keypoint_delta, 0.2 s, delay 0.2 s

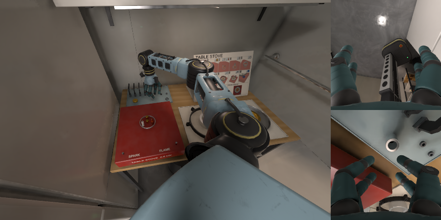R -72 462 569, 11 99 -10, 62 1 78, 38, tips 18 -27 131, 19 27 131, -19 27 131, -19 -27 131. L -376 263 -363, -1 100 -8, -28 8 96, 112, tips 19 66 131, 19 -66 131, -19 -66 131, -19 66 131. Base. Head -50 47. Camera 1396, 0 74 68, 100 0 0

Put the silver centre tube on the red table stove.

R498507518506500505500499498t500500500i500500500m500500500r500500500 L500500499501500501501500501 B500500500
